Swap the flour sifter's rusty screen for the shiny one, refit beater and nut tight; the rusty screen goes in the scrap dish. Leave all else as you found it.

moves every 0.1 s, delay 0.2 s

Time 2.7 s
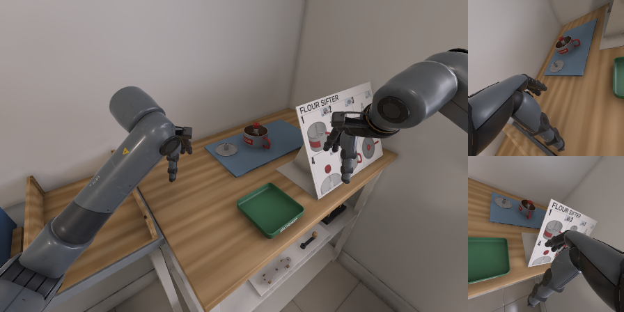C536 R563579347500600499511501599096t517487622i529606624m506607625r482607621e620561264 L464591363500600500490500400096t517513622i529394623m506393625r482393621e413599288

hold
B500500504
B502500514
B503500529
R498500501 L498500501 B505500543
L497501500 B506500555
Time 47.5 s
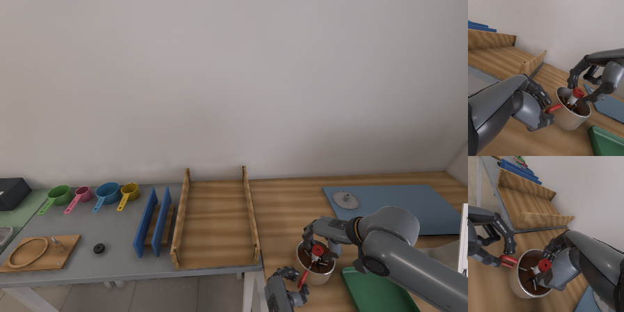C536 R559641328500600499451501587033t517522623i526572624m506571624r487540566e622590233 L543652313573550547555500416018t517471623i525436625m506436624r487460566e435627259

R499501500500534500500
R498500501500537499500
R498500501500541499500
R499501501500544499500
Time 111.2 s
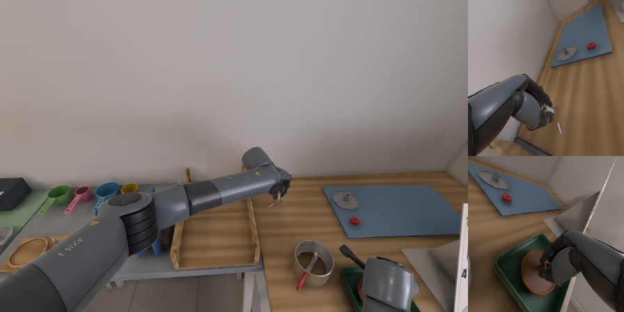C536 R596655307503600501592497539008t517534623i524557625m506559625r486542557e625584228 L541642383503600503425504434008t517467623i524443624m506442624r486457557e454582308

R500503500
R500503500
R500503500
R500500500
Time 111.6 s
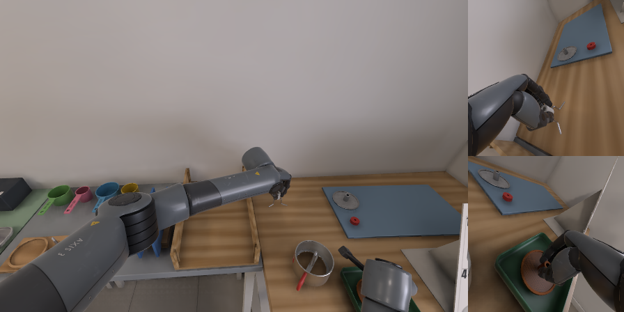C536 R596657307503600501592497539008t517534623i524557625m506559625r486542557e625584228 L541642383503600503425504434008t517467623i524443624m506442624r486457557e454582308

R500499500
hold
hold
hold
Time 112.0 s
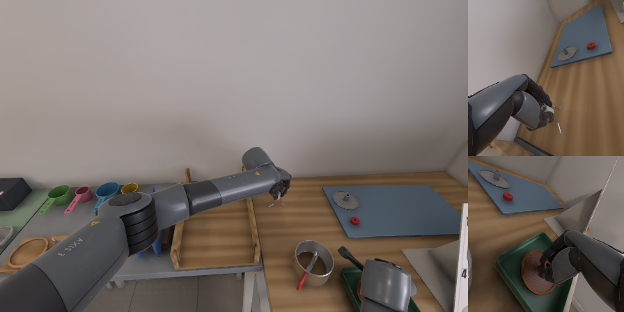C536 R596657307503600501592497539008t517534623i524557625m506559625r486542557e625584228 L541642383503600503425504434008t517467623i524443624m506442624r486457557e454582308

hold
Rt500508498i500497499m500494498
R500500500500501500500t500501500i500499500m500499500
Rt500499500i500501500m500501500
R500500500500499500500t500499500i500502500m500502500
R500499500t500499500i500502500m500502500
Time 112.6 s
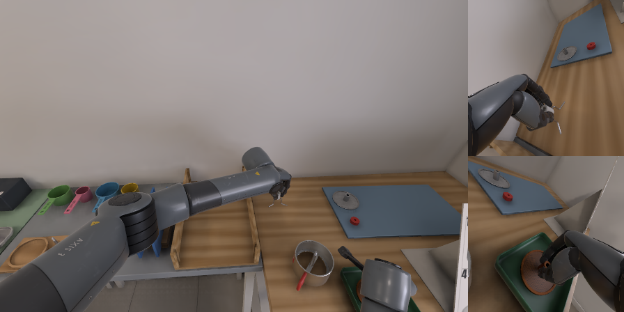C536 R596656307503600501592497538011t517532624i524558625m506560625r486542557e624585228 L541642383503600503425504434008t517467623i524443624m506442624r486457557e454582308

R500496499t500498500i500503500m500503500
R500487499t500492500i501510500m500508500r500499503
R499477500t500487500i501514500m500513500r500499505
R499469500t500486500i502516500m500514500r500500506
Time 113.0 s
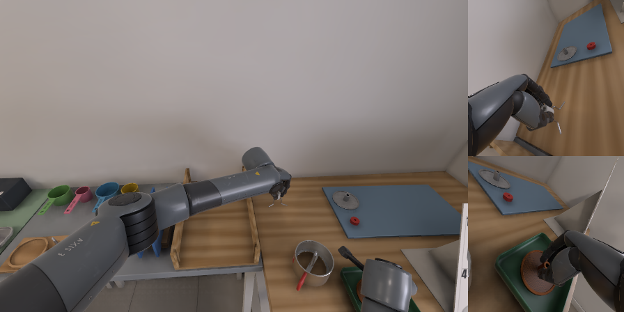C536 R596654307503600501592497539018t517529624i525562625m506564625r487542557e625583228 L541642383503600502425504434008t517467623i524443624m506442624r486457557e454582308

R500465502500499500500t500491500r500499506
R502470514500495500500r500499505
R504477528500491500500e501490513
R505486540500487500500e499496518
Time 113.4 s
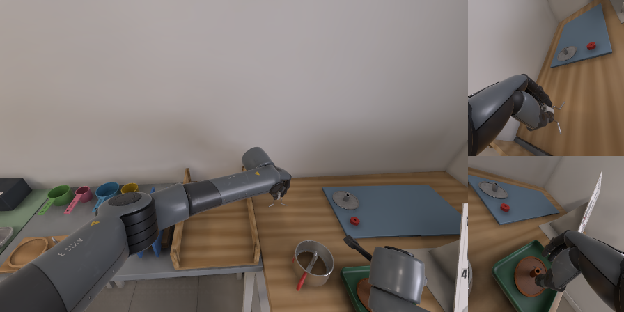C536 R596641310503600502591496542045t516516624i526578625m506578625r487541565e627577228 L541642383503600503425504434008t517467623i524443624m506442624r486457557e454582308

R505493548500484500500r500500501e497502521
R506495550500483500500
R506495550500483500500
R506495550501484500500
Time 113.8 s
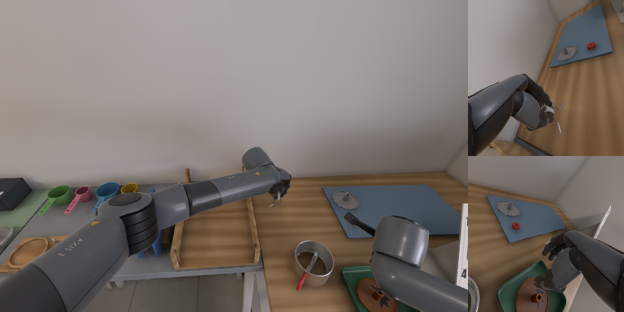C536 R598637326503600502581497558046t516516624i526578625m506578625r487541566e626577237 L541642383503600503425504434008t517467623i524443624m506442624r486457557e454582308

R507497550501484500500
R508498550501483500500
R509498550501483500500e491502526
R510498550501484500500e489501528
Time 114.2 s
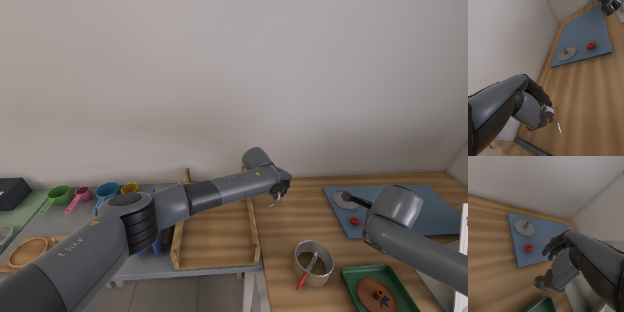C536 R601635348502600502565497576046t516516624i526578625m506578625r487541567e623580248 L541642383503600503425504434008t517467623i524443624m506442624r486457557e454582308

R510499549501484500500e487501529
R510500549502484500500
R511502549502485499500
R510510546501485499500
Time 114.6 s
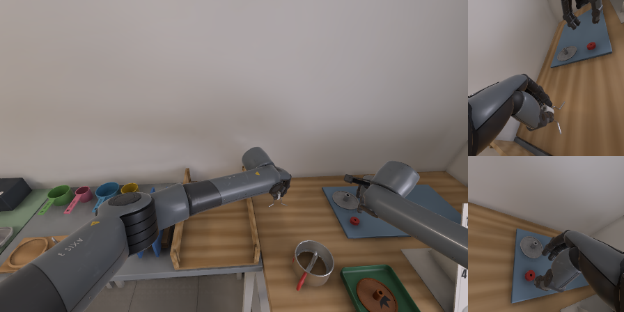C536 R607634372501600502542497591046t516516624i526578625m506578625r487541567e617580261 L541642383503600503425504434008t517467623i524443624m506442624r486457557e454582308

R508519540501486500500
R506523529501489500500
R504522517501493499500
R502515507501496499500
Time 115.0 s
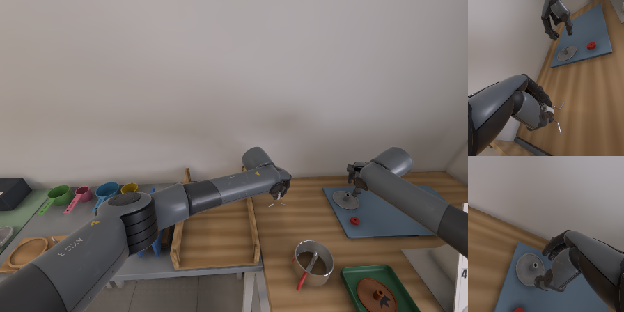C536 R610641389500600503523497597046t516516624i526578625m506578625r487541567e606581275 L541642383503600503425504434008t517467623i524443624m506442624r486457557e454582307

R501508501
hold
hold
hold
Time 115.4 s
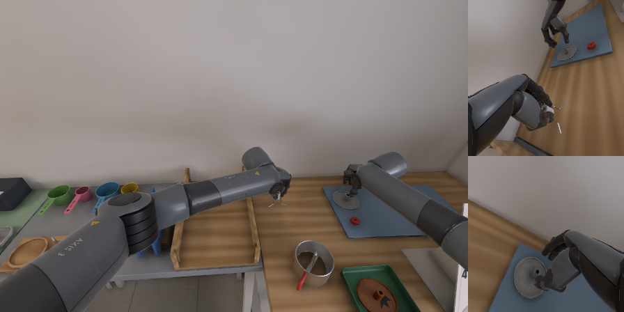C536 R611645392501600503519496598046t516516624i526578625m506578625r487541567e603583277 L541642383503600503425504434008t517467623i524443624m506442624r486457557e454582308

R500510500t500503500i500497500m500496500
R500519499t500505500i500495500m500494500
R500523498t500505500
R500520499t500505500i500495500m500494500
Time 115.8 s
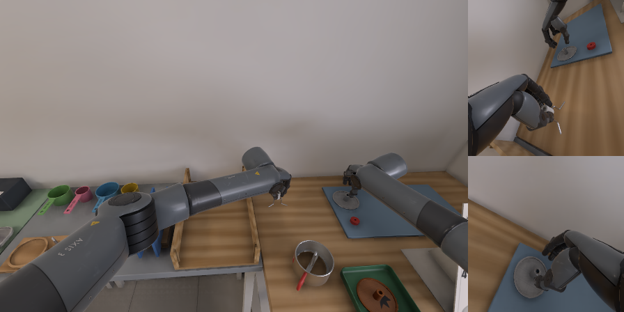C536 R611648391501600503519497598044t517517624i526577625m506576625r487541567e601584278 L541642383503600503425504434008t517467623i524443624m506442624r486457557e454582308

R499513500t500505500i500495500m500494500
R500506500t500505500i500495500m500494500
Rt500505500i500495500m500494500
Rt500505500i500495500m500494500
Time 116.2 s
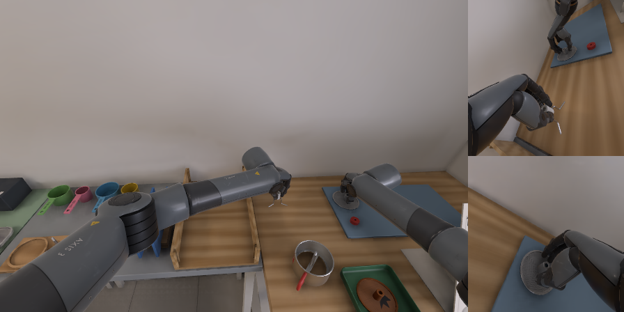C536 R611655391501600503519496598029t517523624i526570625m506568625r487541567e599587279 L541642383503600503425504434008t517467623i524443624m506442624r486457557e454582308

Rt500505500i500495500m500494500
Rt500506500i499495500m500494500
Rt500506500i499495500m500494500
Rt500506500i499494500m500493499
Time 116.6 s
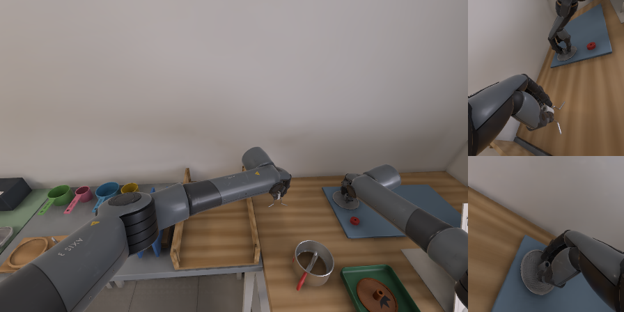C536 R611655391501600504519496598018t517528624i525564625m506562625r487541567e599587279 L541642383503600503425504434008t517467623i524443624m506442624r486457557e454582308

Rt500501500i499494500m500498499
Ri499494500
Rt500503499i500497500m500497499
Rt501511497i500497499m500494498r500500499
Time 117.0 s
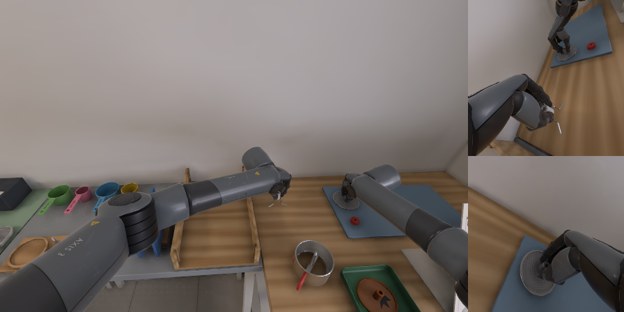C536 R611655391501600504519496598012t516530625i524558625m506559626r487541567e599587279 L541642383503600503425504434008t517467623i524443624m506442624r486457557e454582308

Rt502516496i500496498m500492497r500500497
Rt501516496
R499498499i500495498r500500497
R497489497500502500500r500500497
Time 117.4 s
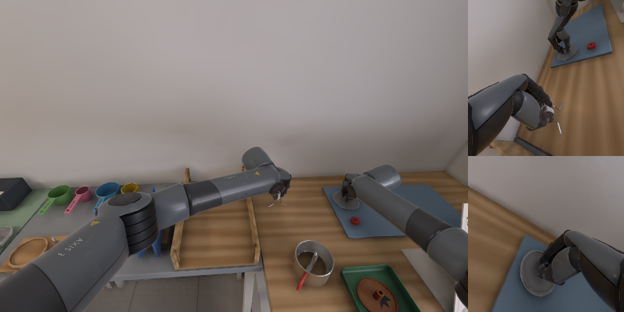C536 R611655391501600504519496598009t517532624i524557625m506558626r487541564e599587279 L541642383503600503425504434008t517467623i524443624m506442624r486457557e454582308

R496479494500504500500m500492496
R494469491500506500500m500491496r500500497e520489487
R491464488500507501500t501516495i500494498m500490496r500500497
R486465482500507501500t501517494i499493497m500490495
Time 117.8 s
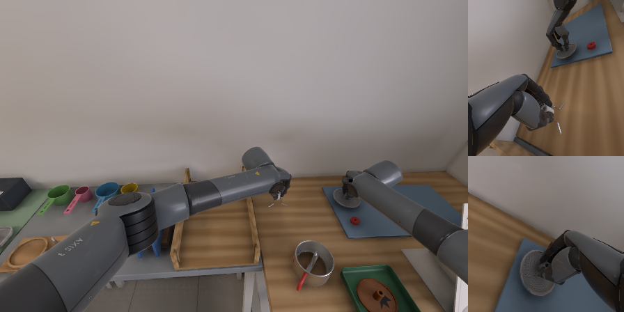C536 R609647389501600504525496597009t517533624i524557625m506558626r487541561e604584274 L541642383503600502425504434008t517467623i524443624m506442624r486457557e454582308

R481472476499507500500t501518494m500489495r500501497
R475482469499507500500
R471491464499506500500
R469496461499506500500r500501499
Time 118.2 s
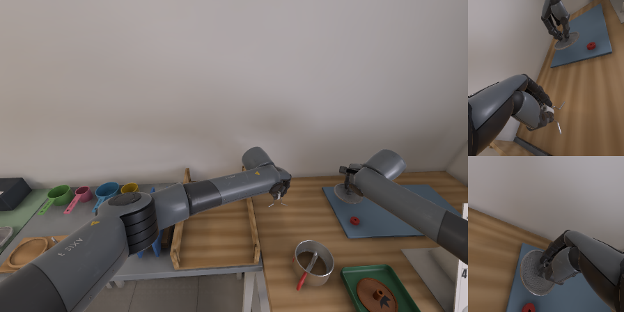C536 R601635379501600504535496594008t517533624i524557624m506558626r487541557e613582266 L541642383503600502425504434008t517467623i524443624m506442624r486457557e454582308

R468496460500506500500e511500480
R468497461499506501500e509499483
R468498461499505501500
R468498461499505500500
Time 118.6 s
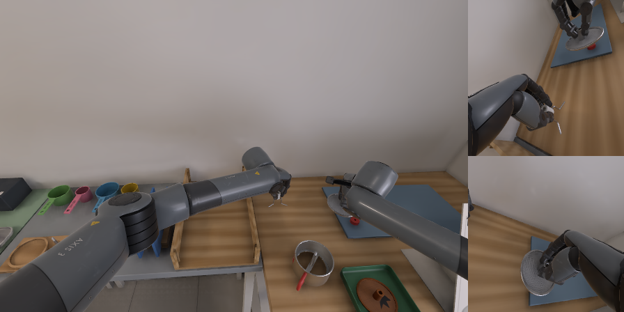C536 R587633362502600504543496590008t517533624i524556624m506558626r486542557e618582257 L541642383503600502425504434008t517467623i524443624m506442624r486457557e454582308

R468497461499506500500
R468497461499506500500
R468497461499506500500e499507496
R468498461499505500500e498507498
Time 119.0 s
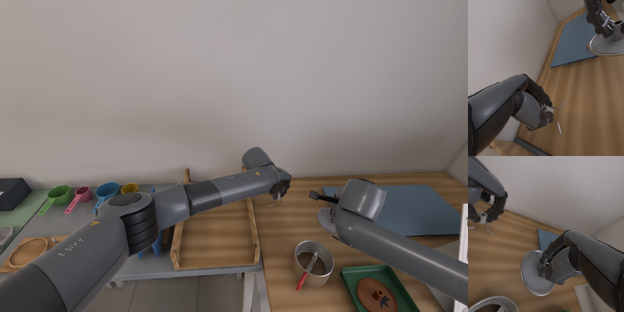C536 R574632345502600504551495586008t517533624i524556624m506558626r486542557e619585252 L541642383503600502425504434008t517467623i524443624m506442624r486457557e454582308

R470498463499505500500e495510500
R475498470498504500500e494511502
R481499478498503500500e495509503
R489500487499502500500
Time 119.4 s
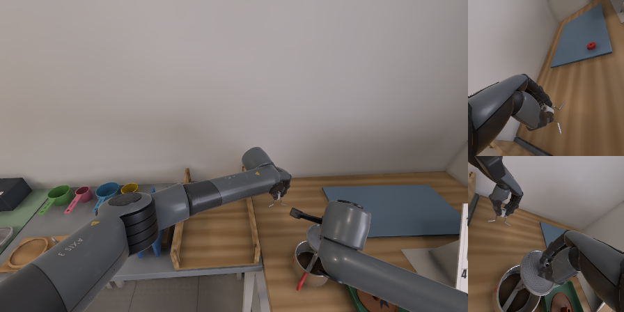C536 R561630329502600503557496582008t517533624i524556624m506558626r486542557e617589252 L541642383503600503425504434008t517467623i524443624m506442624r486457557e454582308

R495500495
hold
R500500499
hold
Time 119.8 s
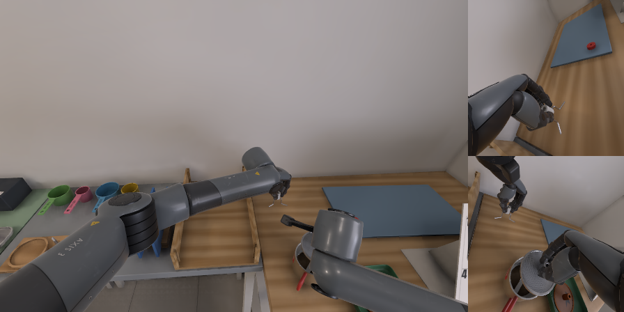C536 R558631327502600503558496581008t517533624i524556624m506558626r486542557e616590252 L541642383503600503425504434008t517467623i524443624m506442624r486457557e454582308

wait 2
R499502501
R498504502
R499505502
R500505501
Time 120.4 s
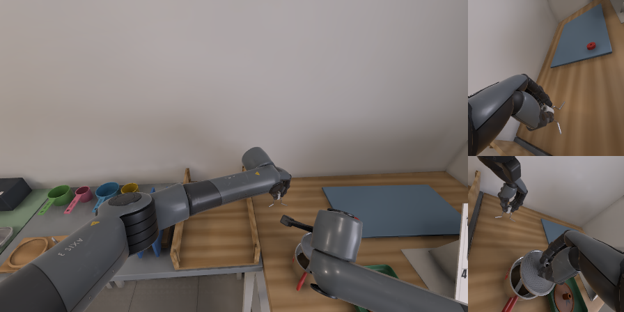C536 R558632327502600503558497581008t517533624i524556624m506558626r486542557e616591253 L541642383503600503425504434008t517467623i524443624m506442624r486457557e454582308

R500505499
R499505499
R499505500
R500505500
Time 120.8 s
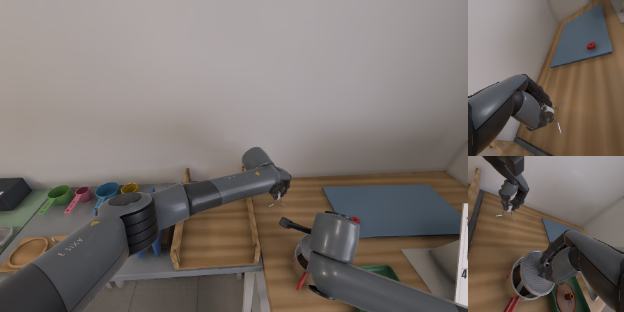C536 R558634327502600503558497581008t517533624i524556624m506558626r486542557e616592252 L541642383503600503425504434008t517467623i524443624m506442624r486457557e454582308

R500505500
R500504500
R500503500
R500502500
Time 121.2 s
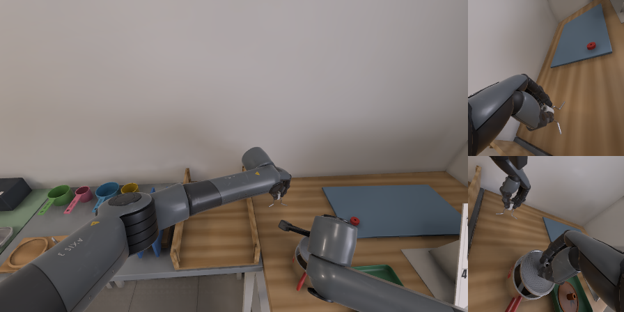C536 R558636327502600503558497581008t517533624i524556624m506558626r486542557e615592252 L541642383503600503425504434008t517467623i524443624m506442624r486457557e454582308

R500502499
R500502499
R500504500
R500505500
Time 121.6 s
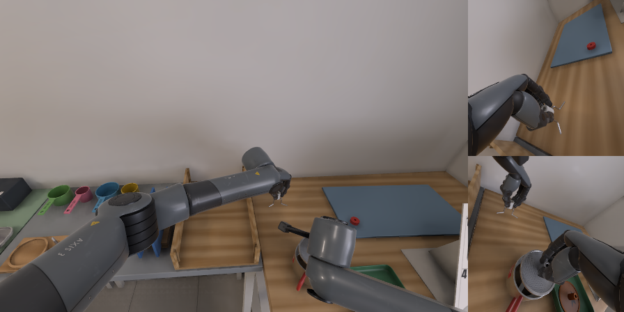C536 R558637327502600503558496581008t517533624i524556624m506558626r486542557e615593252 L541642383503600503425504434008t517467623i524443624m506442624r486457557e454582308

R500504500
R500503500
R500503500
R500502500
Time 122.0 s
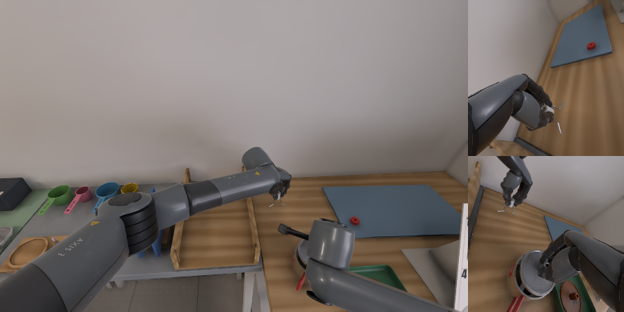C536 R558639327502600503558497581008t517533624i524556624m506558626r486542557e615593251 L541642383503600503425504434008t517467623i524443624m506442624r486457557e454582308

R500502500
R499502500
R499503499t500517494i500495498m500488494
R500504499501500499500
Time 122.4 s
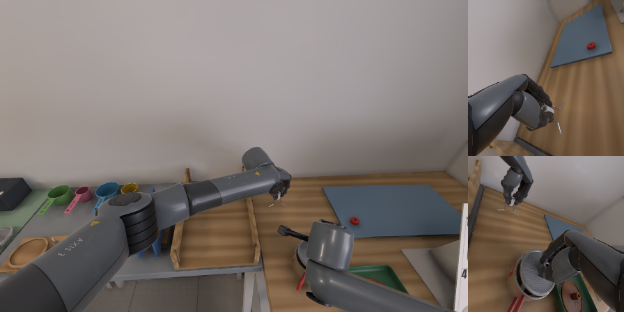C536 R558640328502600503558497581008t517533624i524556624m506558626r486542557e615594251 L541642383503600503425504434008t517467623i524443624m506442624r486457557e454582308

R500506499502500498500
R499506499503500497500
R499505499503500497500
R500505499503500498500
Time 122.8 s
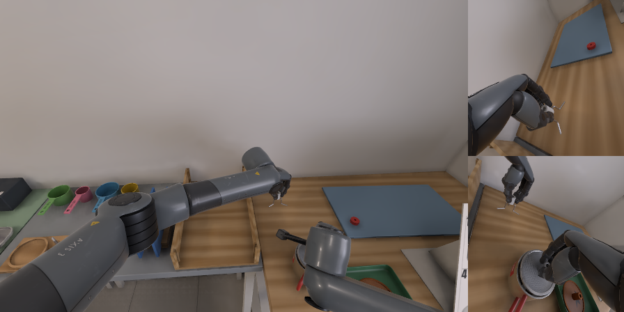C536 R558643327505600506558492581008t516533624i524556624m506558626r486542557e614595251 L541642383503600503425504434008t517467623i524443624m506442624r486457557e454582308

R500506500
R500506500
R500506500
R500506500 Li500505499m500509496
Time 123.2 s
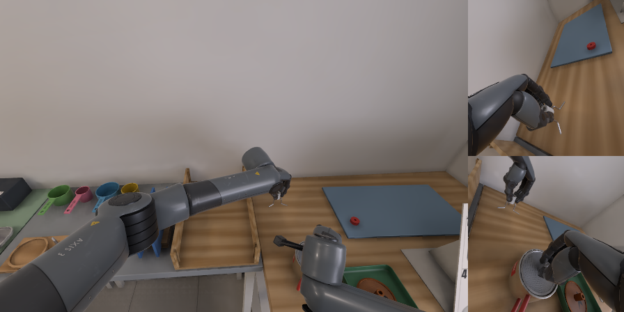C536 R558645327506599508558490581008t516533624i524557624m506558626r486542557e614596250 L541642383503600503425504434008t517467623i524443624m506442624r486457557e454582308

R500505500e501498501
R501505500499500501500
R501505500498500502500
R501505500497500502500
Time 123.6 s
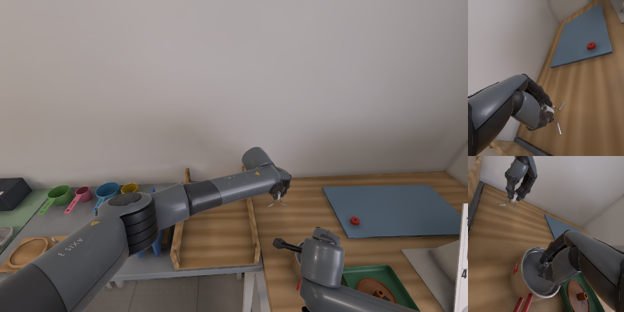C536 R558648327505600507558491581008t516533624i524557624m506558626r486542557e614596251 L541642383503600503425504434008t517467623i524442625m506442625r486457557e454582308

R500505500497500502500
R500505500498500502500
R500505500499500502500
R500505500
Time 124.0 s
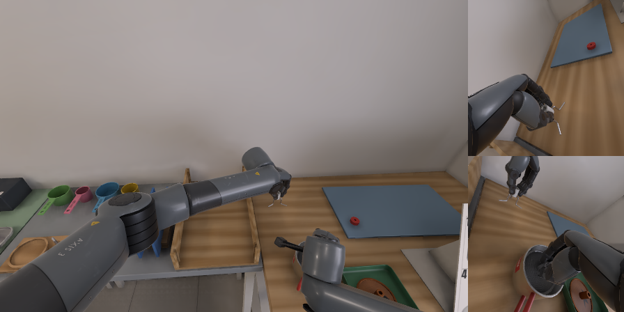C536 R558650327503600503558496581008t516533624i524557624m506558626r486542557e614596250 L541642383503600502425504434008t517467623i524442625m506442625r486457557e454582308

R500505500
R500505500
R500505500
R500503500
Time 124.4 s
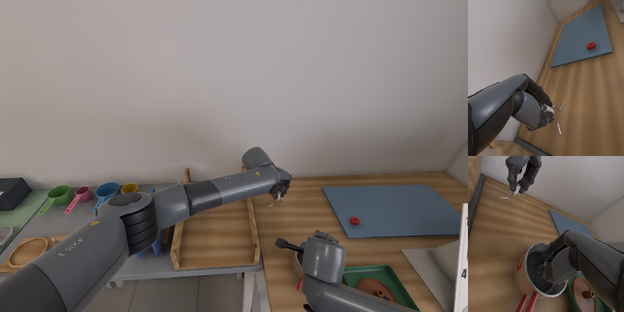C536 R558652327502600503558497581008t516533624i524557624m506558626r486542557e614597250 L541642383503600503425504434008t517467623i524442625m506442625r486457557e454582308

R500502500
R500503500
R500503500
R499503500
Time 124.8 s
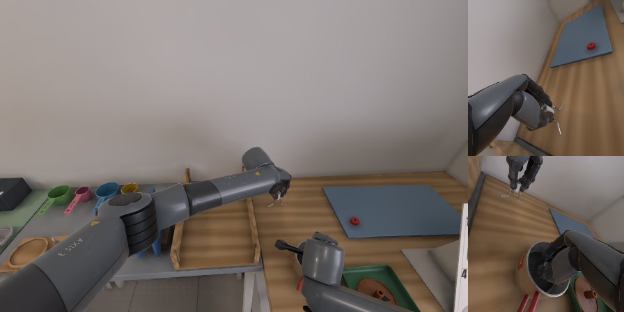C536 R558654328502600503558496581008t516533624i524556624m506558625r486542557e613597250 L541642383503600503425504434008t517467623i524442625m506442625r486457557e454582308

R500503499
R500500500
hold
R500500500
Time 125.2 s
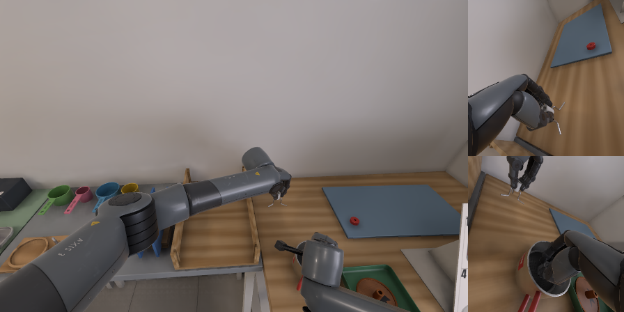C536 R558654328502600503558496581008t516533624i524556624m506558625r486542557e613597250 L541642383503600503425504434008t517467623i524442625m506442625r486457557e454582308

hold
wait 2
R500500499500501500500t501513496i500496499m500491496
Rt500504499i500499500m500497499
Rt500499500i500501500m500501500
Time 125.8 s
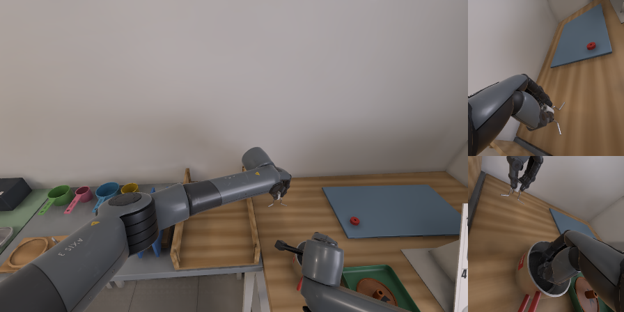C536 R558654327502600503559496581008t516533624i524557624m506558625r486542557e613598249 L541642383503600503425504434008t517467623i524442625m506442625r486457557e454582308

R500500500500499500500t500499500i500501500m500501500
R500499500t500498500i500502500m500502500
R500496500t500498500i500502500m500502500
R500487500t500495499i501506499m500507499r500499502
R500477500t500491500i501511500m500511499r500499505
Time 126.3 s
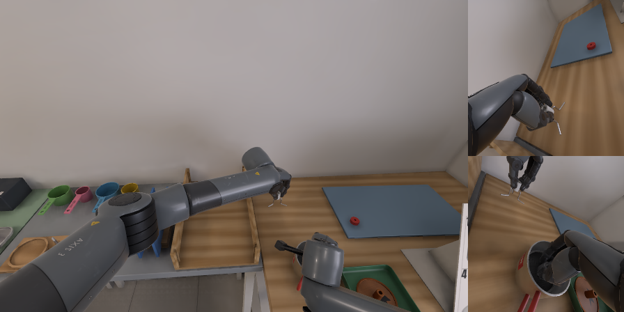C536 R558654327502600503558496581013t516531624i525559624m506561626r486542557e613597249 L541642383503600503425504434008t517467623i524442625m506442625r486457557e454582308

R499469500t500486499i502516500m500514499r500499505
R501465501t500489500i501514501m500512500r500499506
R510469507499496500500m500507500r500499505e510481502
R520477515499491500500r500499504
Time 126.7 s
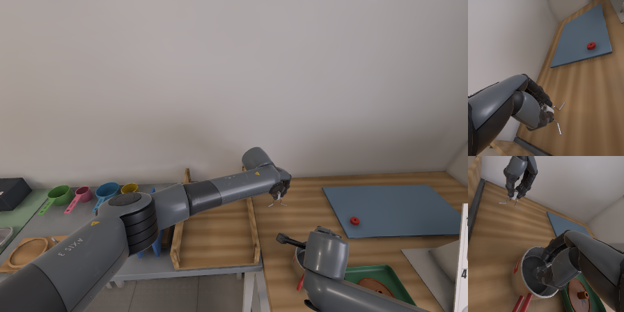C536 R558643328502600503558496581036t516520623i526572624m506573625r487541561e615594250 L541642383503600503425504434008t517467623i524442625m506442625r486457557e454582308

R531488523499486500500r500500503
R538497528499484500500 L501499498
R541501530499483500500 L503492491500497500500
R541501531500482500500 L505485481500494500500
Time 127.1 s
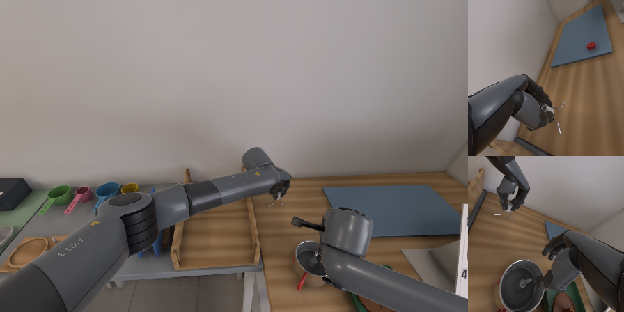C536 R570635337501600502542498591046t516516623i526577625m506578625r487540566e622583247 L541642383503600503425504434008t517467623i524442625m506442625r486457557e454582308

R541500531500482501500 L509485467500493500500
R541500530500482501500 L514488456500493500500
R542502530500482500500e502484507 L517492450499494500500
R541505530500482500500 L517495448499495501500
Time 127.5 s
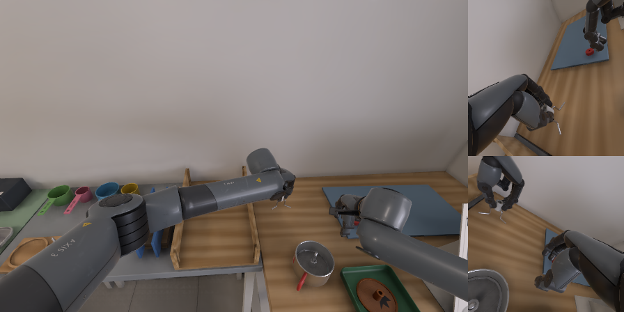C536 R588636350500600500517500599046t516516624i526578625m506578625r487540567e625575245 L545636370503600503432504427008t517467623i524442625m506442625r486457557e448585307

R537514528500484500500 L516496447500496501500
R530524524500487500500 L516495448500496500500e503509496
R521527516500491500500 L516496448499495500500e508507496
R512524509501495500500 L516496450499496501500
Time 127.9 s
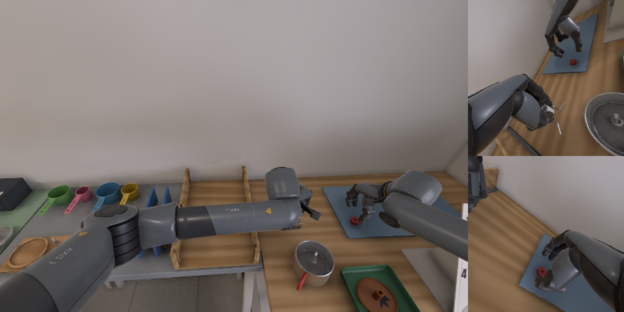C536 R602640360500600499495501600046t516516624i526578625m506578625r487540567e623573252 L551634350502600504437504423008t517467623i524442625m506442625r486457557e447590305

R506516504 L514496457499497501500
R502508501 L511497467500497500500
L506498480
R499501500 L502499492
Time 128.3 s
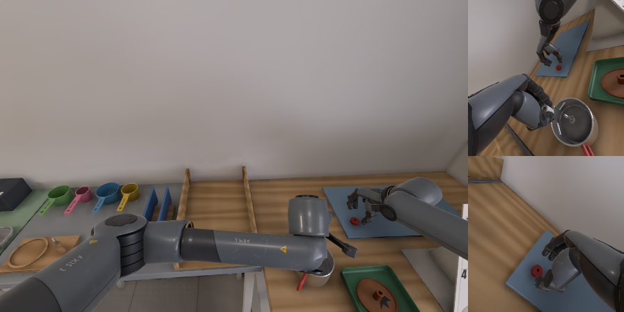C536 R607648364500600500488500599046t516516624i526578625m506578625r487540567e621577255 L558632329502600503442504418008t517467623i524442625m506442625r486457557e451593303

L500500498
hold
hold
Lt501487496i500506498
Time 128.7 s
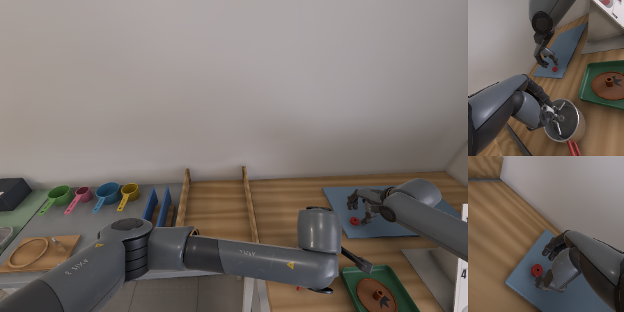C536 R607649364500600500488500599046t516516624i526578625m506578625r487540567e621577255 L559632327502600503442504418008t517467623i524442625m506442625r486457557e452594302

hold
L500501502
L500503504499500501500
L499504504
L499504502
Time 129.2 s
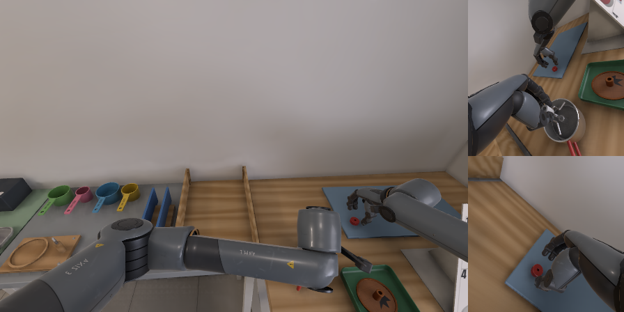C536 R607649364500600500488500599046t516516624i526578625m506578625r487540567e621577255 L559633327502600503442503418008t517467623i524442625m506442625r486457557e453594302

L500505501
L500505500
L500505499
L500506499
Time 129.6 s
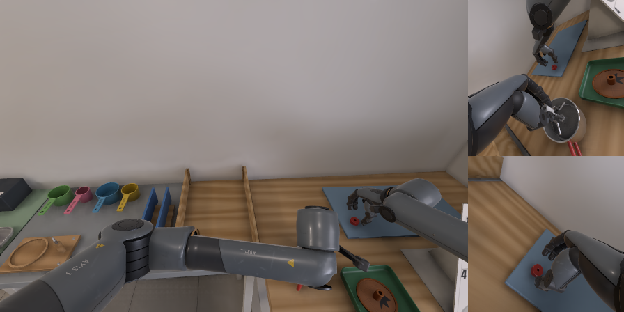C536 R607649364500600500488500599046t516516624i526578625m506578625r487540567e621577255 L559635328501600502442503418008t517467623i524442625m506442625r486457557e453594302

L500506500
L500504500
L500503500
L499503500
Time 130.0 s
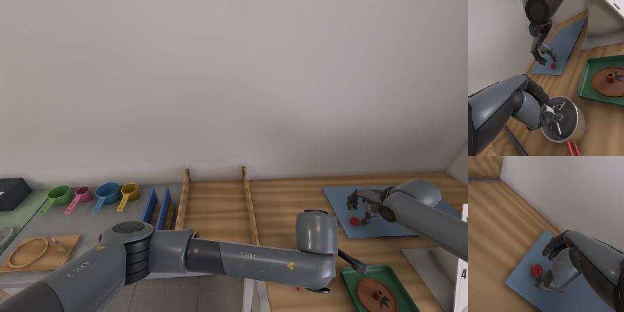C536 R607649364500600500488500599046t516516624i526578625m506578625r487540567e621577255 L559637328501600502442503418008t517467623i524442625m506442625r486457557e452595301

L499503500
L500503500
L500504500
L500504500
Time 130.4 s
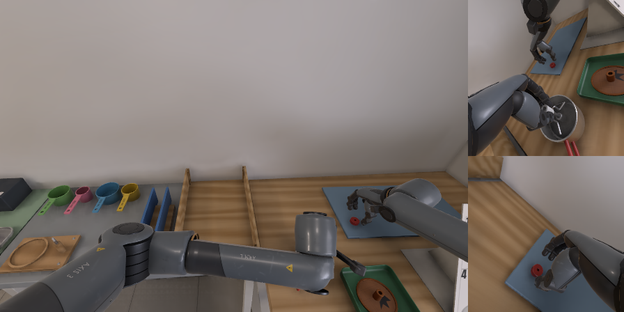C536 R607649364500600500488500599046t516516624i526578625m506578625r487540567e621577255 L558639328501600502442503418008t517467623i524442625m506442625r486457557e452596301

L500503499
L500503499
L500503500
L500503500
